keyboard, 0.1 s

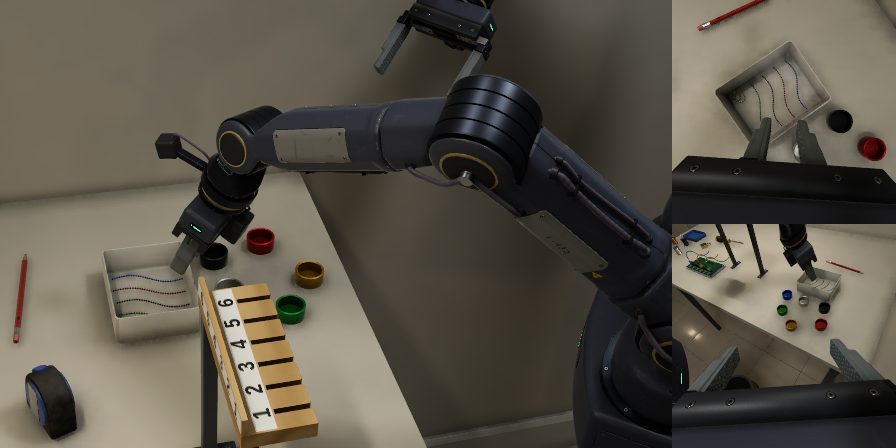R 167 749 1326, -47 60 -64, -79 4 61, 110. L -125 903 1104, -37 92 16, 39 0 92, 30. Camera 992, 4 60 80, 100 -7 0

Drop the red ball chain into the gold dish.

-
